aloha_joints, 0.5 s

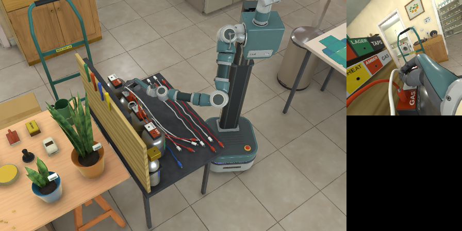R joints 43 5 107 95 27 5 -6, 134 -732 938, 16 -94 -30, -90 -27 34, 0, tips 19 43 124, 24 53 125, 8 58 126, -10 42 56, -22 42 51. Torso joints 736. Base. Camera 1500 -565 2334, -64 5 -77, 7 100 1
[0.751, 0.093, 1.874, 1.666, 0.475, 0.081, -0.109, 0.00, 0.019, 0.043, 0.124, 0.024, 0.053, 0.125, 0.008, 0.058, 0.126, -0.010, 0.042, 0.056, -0.022, 0.042, 0.051, 0.736, 0.000, 0.000, 0.000]

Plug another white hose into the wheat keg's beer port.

[0.782, 0.097, 1.893, 1.698, 0.462, 0.039, -0.127, 0.00, 0.018, 0.065, 0.113, 0.020, 0.039, 0.120, 0.006, 0.044, 0.119, -0.011, 0.043, 0.055, -0.022, 0.042, 0.051, 0.736, 0.000, 0.000, 0.000]
